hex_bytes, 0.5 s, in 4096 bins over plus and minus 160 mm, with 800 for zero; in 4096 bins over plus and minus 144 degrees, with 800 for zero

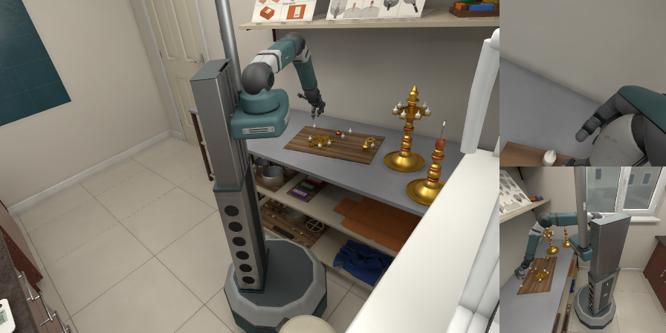R 282 762 1661, -20 95 24, 78 1 62, 15, tips 15 26 124, 15 68 126, 6 43 74. Base. Camera 865, -8 53 84, 99 15 0

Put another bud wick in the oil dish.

86D8A77FC8017FE7F9D8B800800800800800800800800800800800800
